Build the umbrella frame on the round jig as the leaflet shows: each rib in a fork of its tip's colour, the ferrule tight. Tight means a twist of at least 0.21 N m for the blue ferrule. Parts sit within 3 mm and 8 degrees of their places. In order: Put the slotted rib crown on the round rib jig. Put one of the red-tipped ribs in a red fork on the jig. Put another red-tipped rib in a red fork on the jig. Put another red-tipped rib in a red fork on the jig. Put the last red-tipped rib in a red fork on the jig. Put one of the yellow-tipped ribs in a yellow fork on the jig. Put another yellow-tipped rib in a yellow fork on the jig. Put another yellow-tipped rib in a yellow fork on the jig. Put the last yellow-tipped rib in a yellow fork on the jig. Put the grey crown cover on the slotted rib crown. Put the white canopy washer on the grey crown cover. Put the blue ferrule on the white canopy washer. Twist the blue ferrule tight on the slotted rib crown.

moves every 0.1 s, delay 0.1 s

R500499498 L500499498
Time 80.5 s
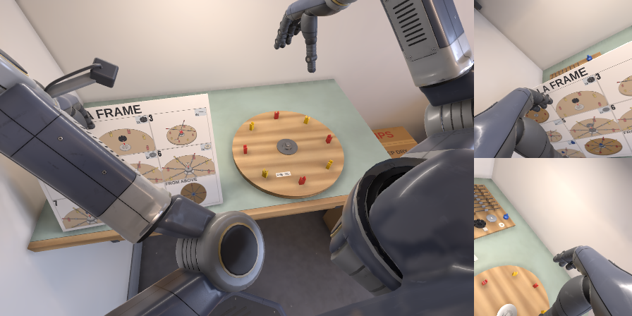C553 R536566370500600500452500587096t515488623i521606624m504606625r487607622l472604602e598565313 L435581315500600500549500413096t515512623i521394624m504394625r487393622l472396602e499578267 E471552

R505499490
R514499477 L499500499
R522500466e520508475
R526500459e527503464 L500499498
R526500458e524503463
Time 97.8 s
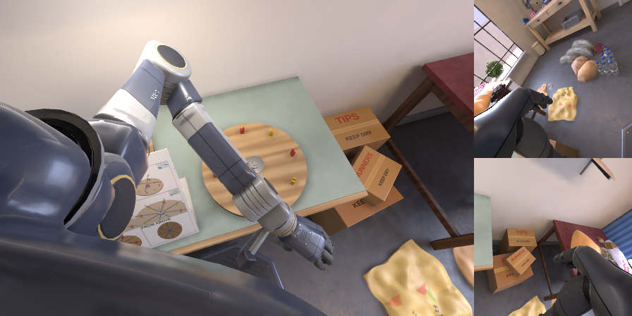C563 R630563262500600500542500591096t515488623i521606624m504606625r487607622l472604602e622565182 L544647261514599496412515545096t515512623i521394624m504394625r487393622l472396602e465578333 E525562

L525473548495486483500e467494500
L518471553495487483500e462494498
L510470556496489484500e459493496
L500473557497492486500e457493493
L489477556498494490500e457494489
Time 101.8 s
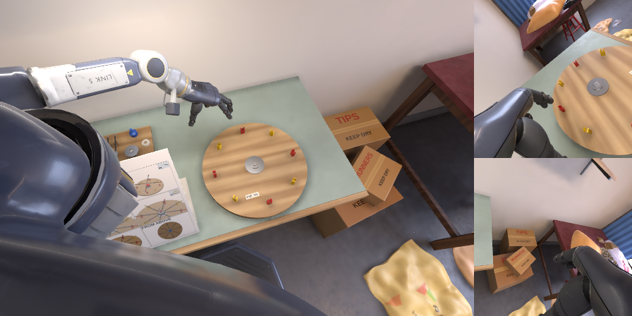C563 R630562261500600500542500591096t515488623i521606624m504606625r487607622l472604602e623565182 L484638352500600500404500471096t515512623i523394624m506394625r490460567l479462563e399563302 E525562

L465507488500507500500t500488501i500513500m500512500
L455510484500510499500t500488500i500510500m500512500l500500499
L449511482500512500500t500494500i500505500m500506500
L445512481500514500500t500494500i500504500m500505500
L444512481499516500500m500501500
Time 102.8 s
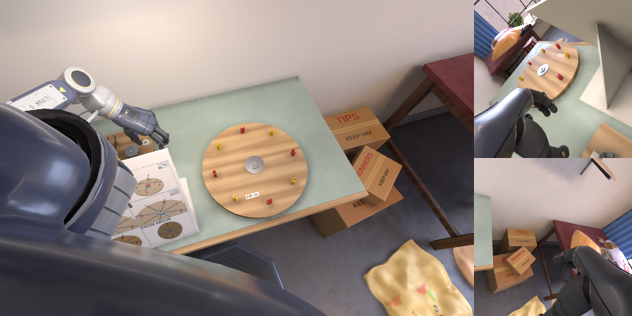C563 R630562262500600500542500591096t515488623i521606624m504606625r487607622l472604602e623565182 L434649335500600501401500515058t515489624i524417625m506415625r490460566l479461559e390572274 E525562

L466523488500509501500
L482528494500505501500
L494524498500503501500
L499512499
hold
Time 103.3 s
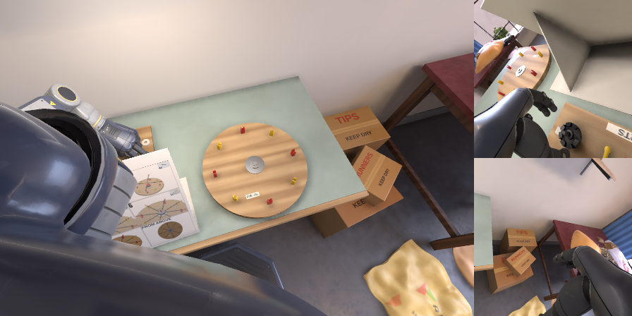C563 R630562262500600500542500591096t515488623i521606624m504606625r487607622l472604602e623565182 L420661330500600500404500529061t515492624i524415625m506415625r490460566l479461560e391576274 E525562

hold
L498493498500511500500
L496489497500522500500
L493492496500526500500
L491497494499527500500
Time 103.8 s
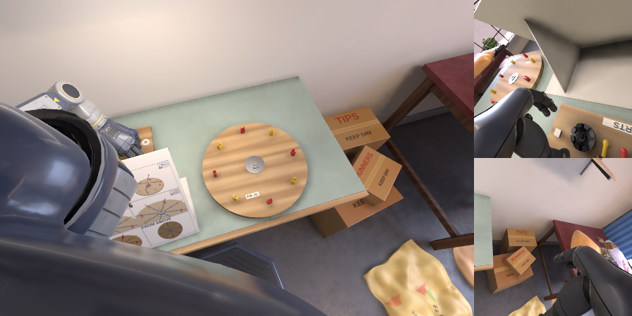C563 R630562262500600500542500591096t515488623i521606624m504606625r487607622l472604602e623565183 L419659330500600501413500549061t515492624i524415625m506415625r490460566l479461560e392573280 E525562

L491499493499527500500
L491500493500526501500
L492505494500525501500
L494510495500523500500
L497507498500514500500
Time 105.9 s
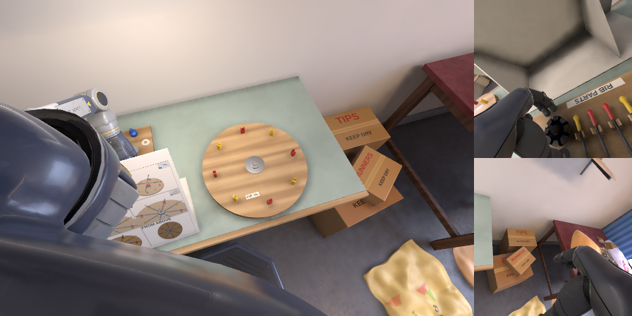C563 R630562262500600500542500591096t515488623i521606624m504606625r487607622l472604602e623565182 L413672326500600500453500588061t515492624i524415625m506415625r490460566l479461560e397578291 E525562

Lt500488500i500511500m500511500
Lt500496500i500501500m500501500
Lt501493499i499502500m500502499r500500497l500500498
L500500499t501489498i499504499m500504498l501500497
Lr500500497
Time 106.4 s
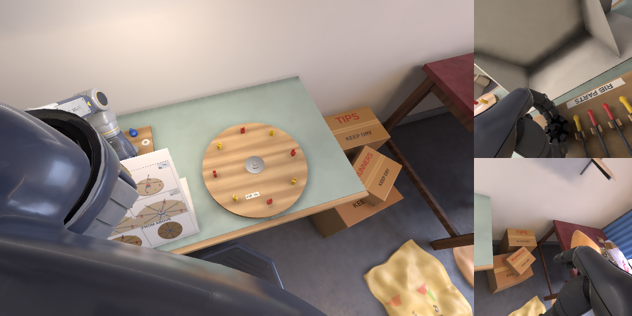C563 R630562262500600500542500591096t515488623i521606624m504606625r487607622l472604602e623565182 L413672326500600500453500588043t515482625i524424626m506424625r490460565l478461559e397578291 E525562

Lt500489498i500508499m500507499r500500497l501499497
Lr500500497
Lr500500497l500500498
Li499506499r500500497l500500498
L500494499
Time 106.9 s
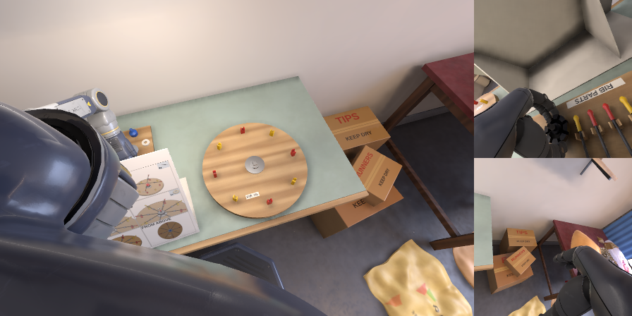C563 R630562262500600500542500591096t515488623i521606624m504606625r487607622l472604602e623565182 L413672326500600500453500588041t515482624i524425625m506425625r490460560l479460555e397578291 E525562

L500485499r500499497l500499498
L500476500
L501468500
L511463499500501500500r500499499l500499498e493483494
L525461500
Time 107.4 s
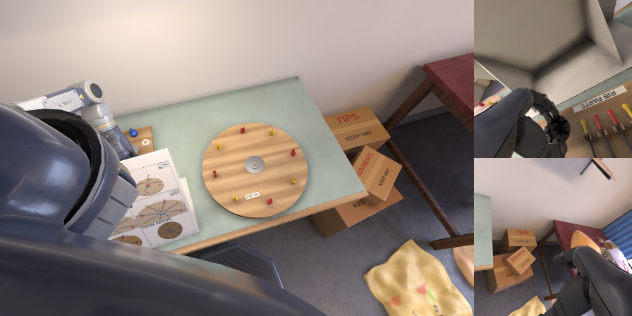C563 R630562262500600500542500591096t515488623i521606624m504606625r487607622l472604602e623565182 L414663326500600500453500588041t515482624i524425625m506425625r490459557l478459552e394572289 E525562

L539467501500502500500
L551479502500503500500r499499499
L559490502500503500500
L561497502500503500500
L561499502500503499500
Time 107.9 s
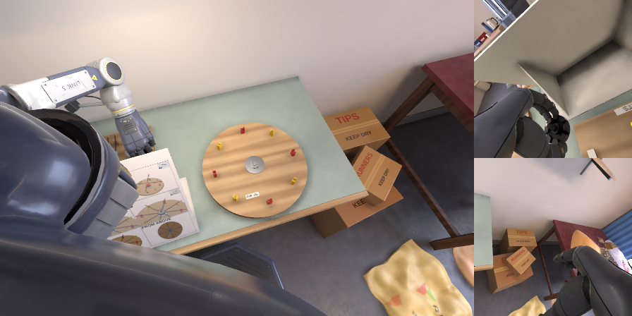C563 R630562262500600500542500591096t515488623i521606624m504606625r487607622l472604602e623565183 L436649327500600500457500590041t515482624i524425625m506425625r490458556l478458551e395567293 E525562

L560500502500503499500
L560500502500503499500
L561499501500503499500
L561499502500503500500e534512532
L561500502500503500500
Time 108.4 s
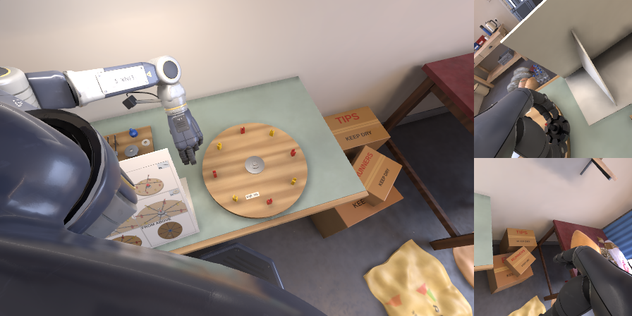C563 R630562262500600500542500591096t515488623i521606624m504606625r487607622l472604602e623565182 L470649329500600500462500593041t515482624i524425625m506425625r490458556l478458551e408571311 E525562

L560500502500503499500
L560499502501503499500
L558502502501503499500
L556507502
L546515502500502500500
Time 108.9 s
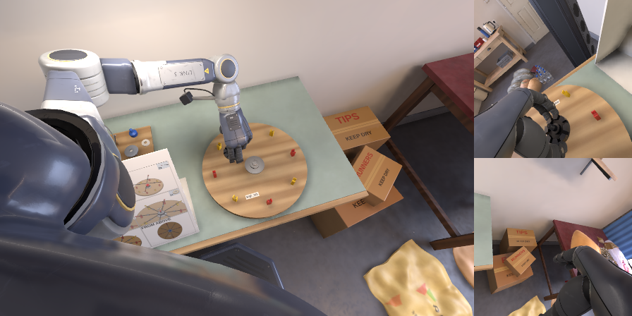C563 R630562261500600500542500591096t515488623i521606624m504606625r487607622l472604602e623565182 L506650331500600500468500595041t515482624i524425625m506425625r490458556l478458551e437577329 E525562

L533523501
L519528500501501499500
L507528500501501499500
L501520500
L499509500
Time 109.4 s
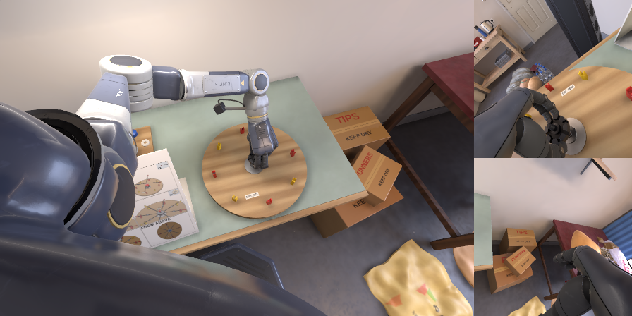C563 R630563261500600500542500591096t515488623i521606624m504606625r487607622l472604602e622565182 L519662331499600500470500595041t515482624i524425625m506425625r490458556l478458551e450583330 E525562

hold
L499499499
hold
L499500500500501499500
L498503500500502499500
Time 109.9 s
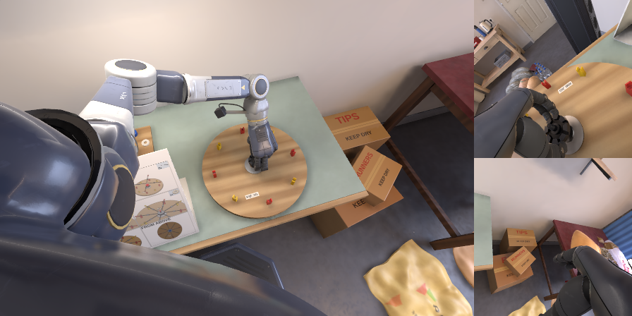C563 R630563261500600500542500591096t515488623i521606624m504606625r487607622l472604602e622565182 L519664331500600500470500596041t515482624i524425625m506425625r490458556l478458551e451584330 E525562

L498505499
L499506499
L499505499
L499504499
L499502499
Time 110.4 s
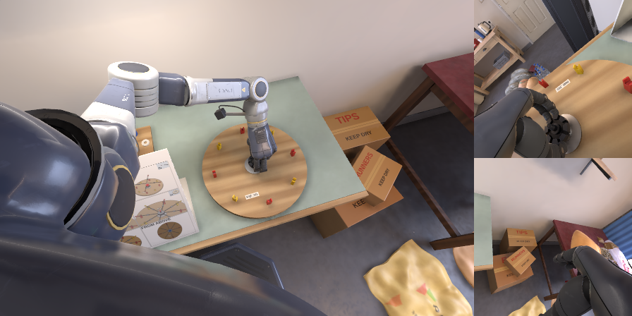C563 R630563261500600500542500591096t515488623i521606624m504606625r487607622l472604602e622565182 L519667331501600500472500596041t515482624i524425625m506425625r490458556l478458551e451585329 E525562

hold
hold
hold
Lt500494499i500503499m500503499
Lt500499500i500499500m500500501
Lt500501500i500498500m500498500
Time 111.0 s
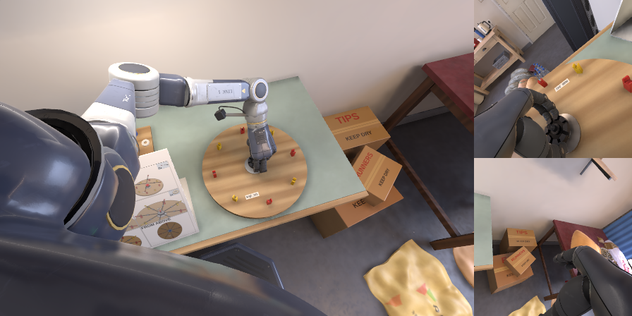C563 R630563261500600500542500591096t515488623i521606624m504606625r487607622l472604602e622565182 L519667331501600500472500596042t515483624i524426625m506426625r490458556l478458551e452586329 E525562

Lt500502500i500497500m500497500
Lt500503500i500496500m500496499
Lt500508500i500492500m500492500r500501502l500501501
Lt500506500m500493500r500502506l501502505
Lr500500505l500501504
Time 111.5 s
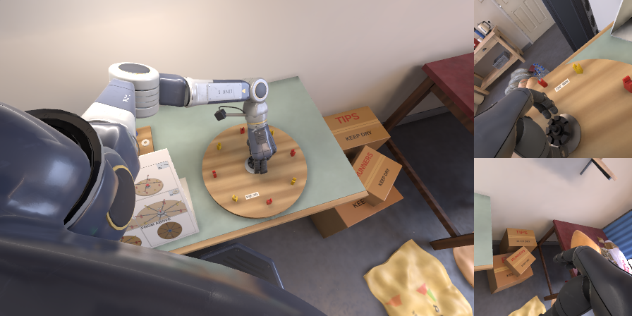C563 R630563261500600500542500591096t515488623i521606624m504606625r487607622l472604602e622565182 L519667331501600500472500596058t515490624i524417625m506417626r490459558l478459552e452586329 E525562

Lr500501503l501502504
Lr500500502l500501504
Lr500500502l501501504
Lr500500502
Lr500500502
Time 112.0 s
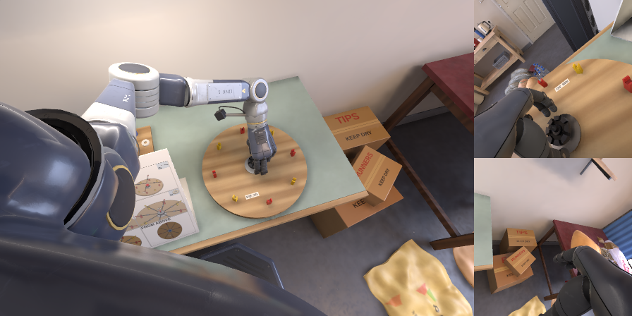C563 R630563261500600500542500591096t515488623i521606624m504606625r487607622l472604602e622565182 L519667331501600500472500596060t515491624i524416625m506416625r490459564l479461559e452586329 E525562

Lr500500502l500500501
Lr500500502
hold
hold
L498500500
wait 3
L499484499
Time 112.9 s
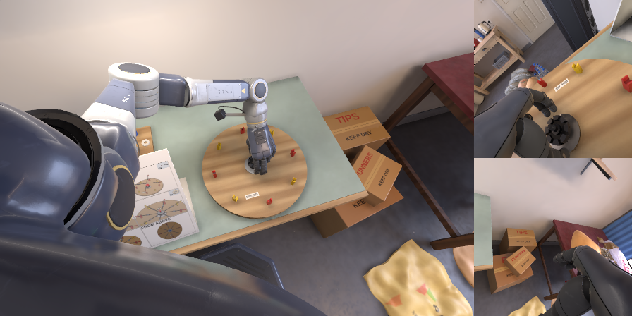C563 R630563261500600500542500591096t515488623i521606624m504606625r487607622l472604602e622565182 L519667331501600500472500596060t515491624i524416625m506416625r490459566l478461560e451586329 E525562

L498472499
L498479500
hold
hold
hold
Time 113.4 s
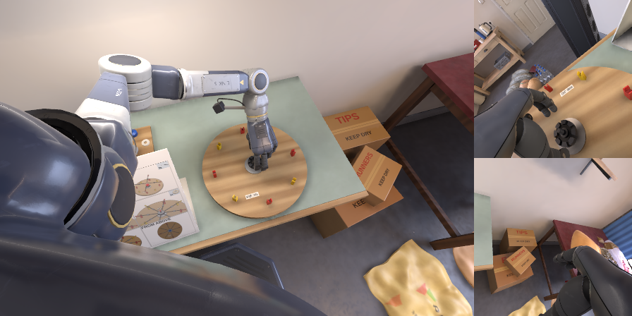C563 R630562261500600500542500591096t515488623i521606624m504606625r487607622l472604602e622565182 L519660331501600500472500596060t515491624i524416625m506416625r490459566l478461560e449582330 E525562

L499499499
hold
Lt500502501i499497501m500505498
Lt500508501i496490501m499519489
Lt500516500i494485500m499537469
Lt500518498i494486499m500533460
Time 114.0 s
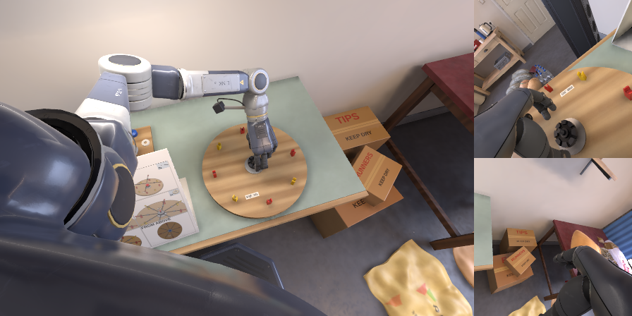C563 R630562261500600500542500591096t515488623i521606624m504606625r487607622l472604602e622565182 L519659331501600500472500596062t515496625i521409626m505429618r490459566l478461560e449582330 E525562

Li495489498m501519463
hold
hold
Lm500500497
L497497500t501497501i500504501
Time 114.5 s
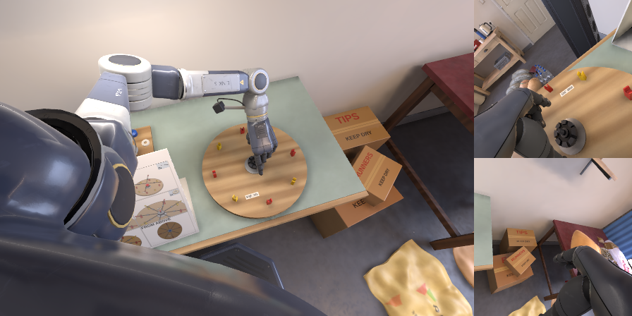C563 R630563261500600500542500591096t515488623i521606624m504606625r487607622l472604602e622565182 L519659331501600500472500596070t515512623i515396624m506457575r490459566l478461560e449582330 E525562

L486481501t501489501i500512501
L473464501t500489501i499512500
L458462502t500488500i500508499
L448469502t500489500i500509499
L443476503t500488500i500512500e454486483
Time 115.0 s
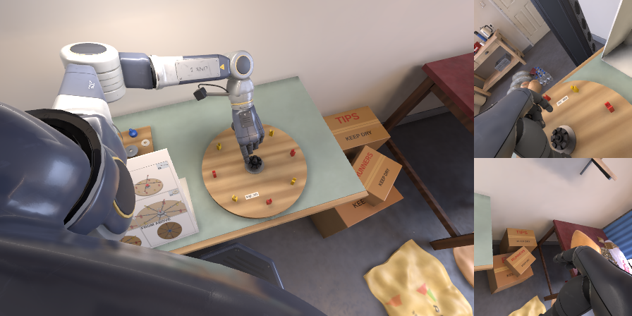C563 R630563261500600500542500591096t515488623i521606624m504606625r487607622l472604602e622565182 L502645332501600501472500596047t515496624i515412625m506456574r490459566l478461560e431573328 E525562

L441479503t500487500i500513500e456488479
L440483503t500489500i500512500
L440486503500502501500t500490500i500512500
L440490499500507501500t500491500i500512500
L441493495499512501500t500491500i501512500
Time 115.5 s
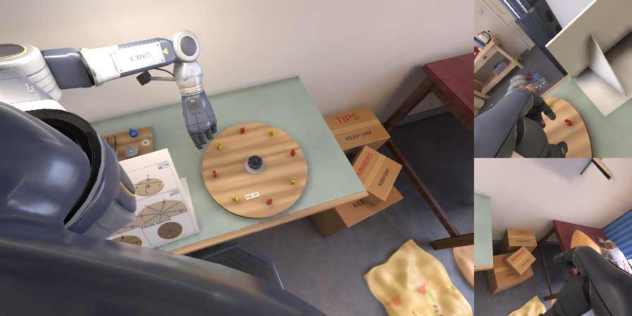C563 R630562261500600500542500591096t515488623i521606624m504606625r487607622l472604602e623565182 L470636333501600501476499597020t515480625i515432625m506456574r490459566l478461560e410566315 E525562

L442496493499518501500t500490500i500505500
L443499492500522501500t500489500i500505500
L445502492500525500500t500497499i500505499e487478486
L446504494500527500500t501489496i502516495m500500498r500500499l501499498e489475488
L447506497500528501500t500498499i500502499m501500500r500500501l501500500
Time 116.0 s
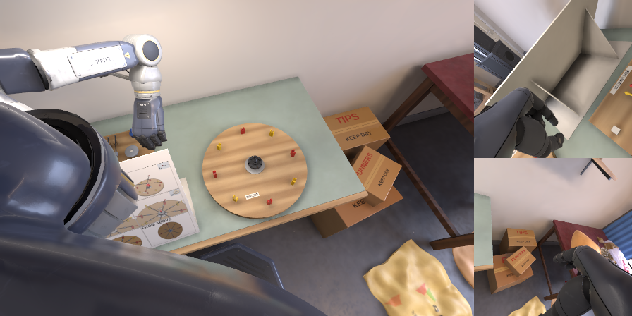C563 R630563262500600500542500591096t515488623i521606624m504606625r487607622l472604602e623566182 L439636330501600500517500599002t515467623i516444624m506456574r490459565l479461559e401556305 E525562

L448508499500528501500t501488497i502509497m500500499r500500499l500500499
L450510502500529501500t502481493i503514493m500500497r500500497l500500498
L452513504501530501500t503474489i505523488r500500497l501500497
L453515507501530500500t499505502i498494502m500500502r500500502l500500501e492499486
L454516510500529500500t499505502i498495502m500500501r500500501l500500501e492502486
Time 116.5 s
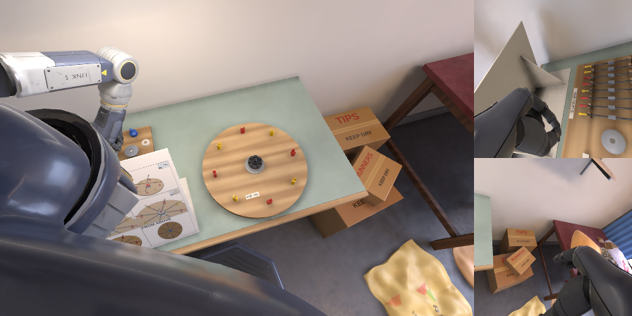C563 R630562262500600500542500591096t515488623i521606624m504606625r487607622l472604602e623565182 L412642331501600500565499576000t515459622i517449623m506456571r490460563l479461557e396551297 E525562

L456520512500529501500t500507502i499491503m500500503r500500503l500500503
L458524514501529501500i499494502
L467531514501526501500
L476536512501521501500
L488536509501515500500e501525501
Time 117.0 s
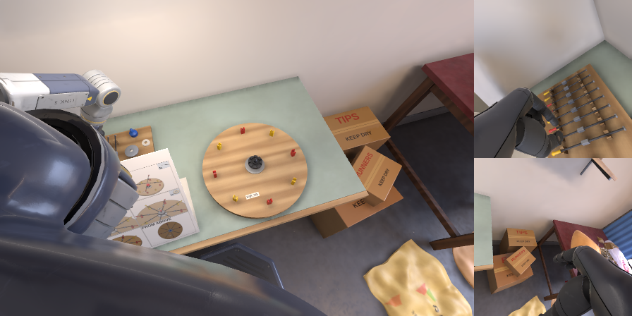C563 R630563262500600500542500591096t515488623i521606624m504606625r487607622l472604602e623565182 L394655337500600499592500540002t515466624i516441626m506456574r490460566l479461560e394553294 E525562

L497532505501509500500e501528499
L501520502t500499500e502518501
Le502505503
hold
hold
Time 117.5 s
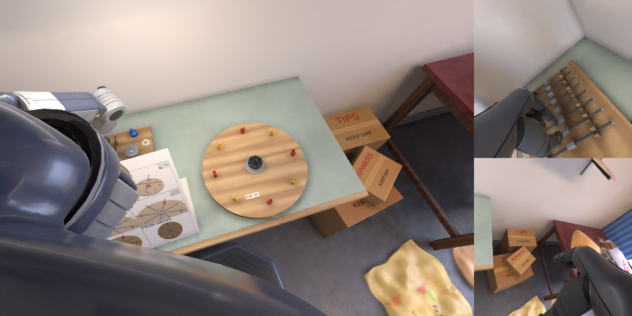C563 R630562262500600500542500591096t515488623i521606624m504606625r487607622l472604602e623565182 L392665339500600500595500530001t515465624i516441626m506456574r490460566l479461560e395562294 E525562

hold
hold
L500500500
hold
hold
Lt500500501
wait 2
L500505499e500507498
L500510499e500514496
L500512499e501516497
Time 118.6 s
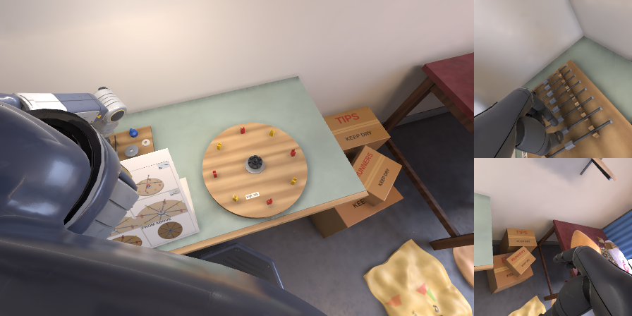C563 R630563262500600500542500591096t515488623i521606624m504606625r487607622l472604602e623565182 L392668339500600500595500530001t515465625i516441626m506456574r490460566l479461560e395565294 E525562

L500510499e501513497
L500508499
L500506499
L500503500
hold
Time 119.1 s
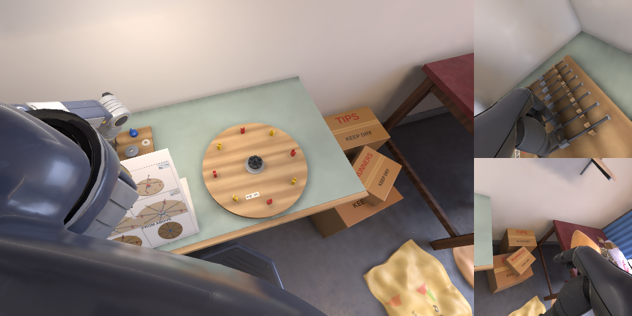C563 R630563262500600500542500591096t515488623i521606624m504606625r487607622l472604602e623566182 L392672339500600500595500530001t515465625i516441626m506456574r490460566l479461560e396570294 E525562

L500500499
hold
hold
L500499499
L500494499
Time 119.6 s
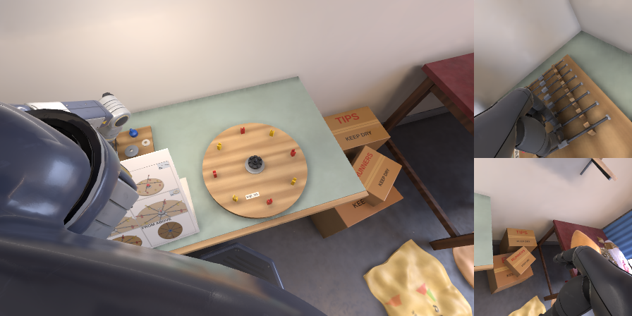C563 R630563262500600500542500591096t515488623i521606624m504606625r487607622l472604602e623566182 L392672339500600500595500530001t515465625i516441626m506456574r490460566l479461560e396570294 E525562

L500488499
L500483499
L500479499
L499475499
L499471499
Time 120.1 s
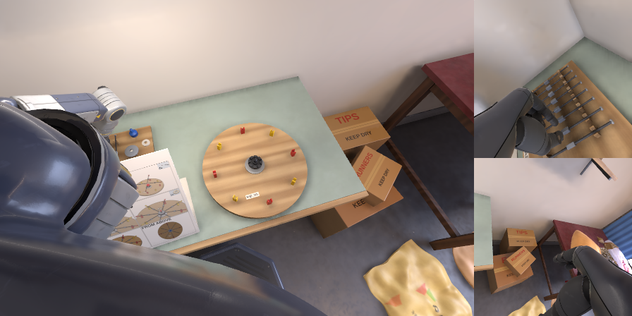C563 R630563262500600500542500591096t515488623i521606624m504606625r487607622l472604602e623566182 L392662339500600500595500530001t515465625i516441626m506456574r490460566l479461560e394563292 E525562

L500467499
L500467500e495480491
L500479499
L500493499
hold
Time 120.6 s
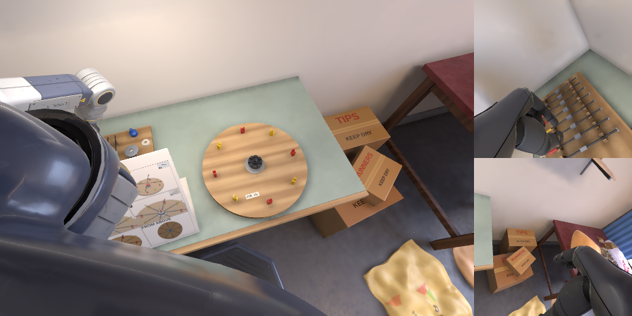C563 R630562262500600500542500591096t515488623i521606624m504606625r487607622l472604602e623565183 L392650339500600500595500530001t515465625i516441626m506456574r490460566l479461560e392554289 E525562

hold
hold
hold
Le502491505
Le505483511
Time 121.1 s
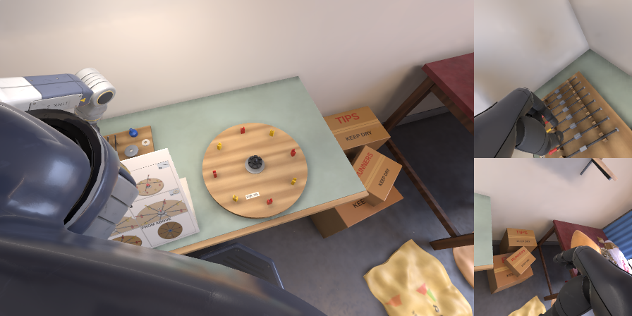C563 R630563262500600500542500591096t515488623i521606624m504606625r487607622l472604602e623566182 L392650339500600500595500530001t515465625i516441626m506456574r490460566l479461560e392554290 E525562

Le506483512
hold
hold
hold
L499499499t500496499i500503500
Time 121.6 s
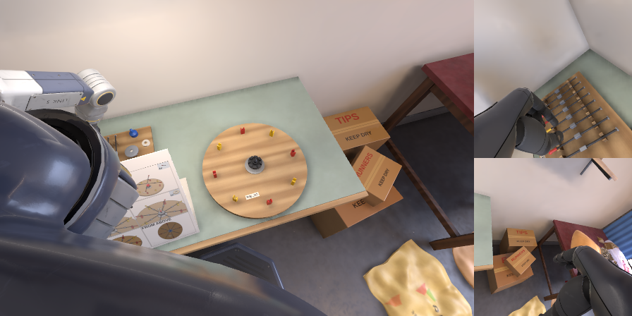C563 R630563262500600500542500591096t515488623i521606624m504606625r487607622l472604602e623566182 L392650339500600500595500530001t515465625i516441626m506456574r490460566l479461560e394550293 E525562

Lt500494499i501504500
Lt500494500i501505500
Li501505500
L501499499t500497500i500505500
L508500497500496500500t500496498i500506498m500500499r500500499l500500499
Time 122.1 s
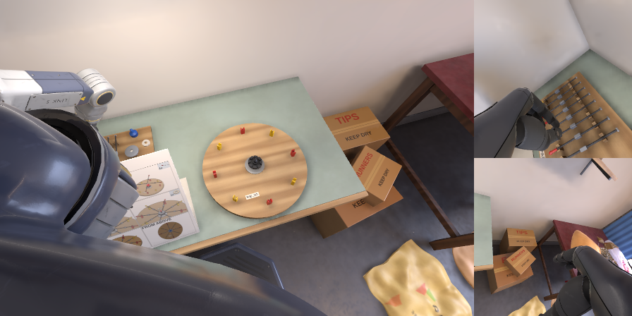C563 R630563262500600500542500591096t515488623i521606624m504606625r487607622l472604602e623566182 L392650339500600500595500530000t515459625i517446626m506456574r490460566l479461560e394549293 E525562

L517500494500491500500t500492497i501509497m500500497r500500497l501500497
L526500491500485500500t500494498i501506498
L530500489500481500500t500495500i500501500m500500497r500500497
L535501487500477500500t500496499i500499500m500500499r500500499l500499500
L539501485500474500500m500500501r500500501l500500501
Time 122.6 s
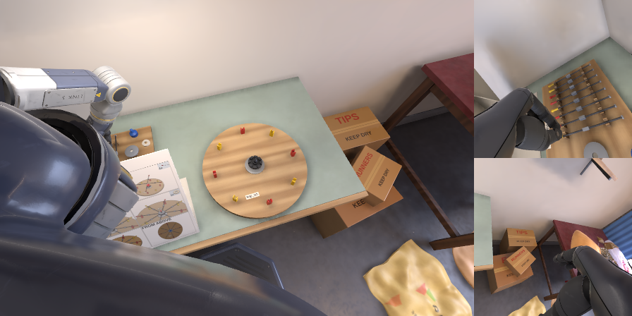C563 R630563262500600500542500591096t515488623i521606624m504606625r487607622l472604602e623566182 L404651335500600500585500552000t515460625i517449625m506456571r490460563l479461557e396552297 E525562

L542500485499472500500t501494498i501503499l500500501
L543500485499471500500t500496499i500501500
L544501487499470500500t500497499i500499500m500500501r500500501l500500501
L544501489499470500500t500495498i500501499m500500501e507522507
L544500491499470500500t501494498i501504499m500500499r500500499l500500499
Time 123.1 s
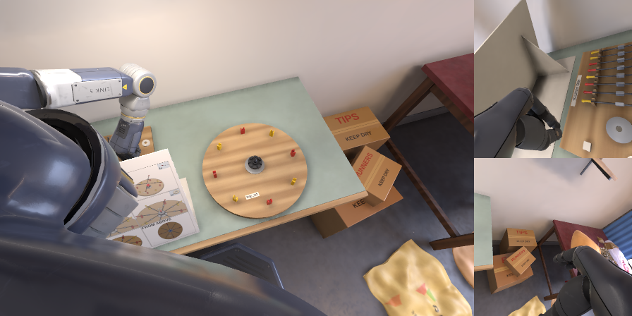C563 R630563262500600500542500591096t515488623i521606624m504606625r487607622l472604602e623566182 L428651328499600499546501589000t514460625i517448626m506456572r490460565l479461558e400561303 E525562

L545500493500470500500t500496499i501500500m500500499
L545501497500471499500r500500499l500500499
L545501500500471499500t500494498i500502499
L544500503500470499500t501495498i500502499
L544501505500470499500t500497499i499500500
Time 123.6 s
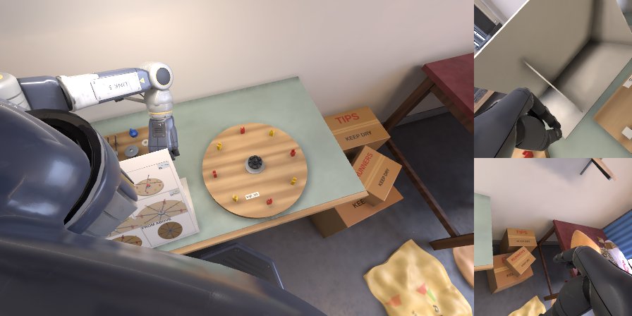C563 R630563262500600500542500591096t515488623i521606624m504606625r487607622l472604602e623566182 L453651326500600498492502600000t514460625i517449625m506456572r490460564l478461557e404571306 E525562

L543501508500470500500t501498499i500498500m500500501r500500501l501500501
L543501510500470500500t500496499i500499500
L542500513500470499500t501494498i501503499m500500499r500500499l500500499
L540500516500470499500t500495499i500501500e507516500
L538501518500469499500t501496499i500499500m500500499r500500499l500500499
